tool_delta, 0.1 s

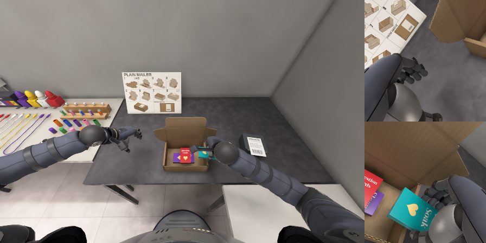R 134 555 294, 0 100 0, 9 0 100, 51, tips 15 13 124, 21 78 125, 4 78 125, -12 78 122, -27 74 109. L -244 530 328, 0 100 0, -41 0 -91, 70, tips 15 -4 124, 21 -89 126, 4 -89 125, -12 -90 122, -28 -92 108. Base. Head 0 48. Camera 673, 0 74 67, 100 0 0

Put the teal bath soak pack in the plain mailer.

R561498501500500493485t500514498i500492499m500496499r500498500l500500500 L500500500500500500501t500500500i500500500m500501500r500500500l500500500 B500500500
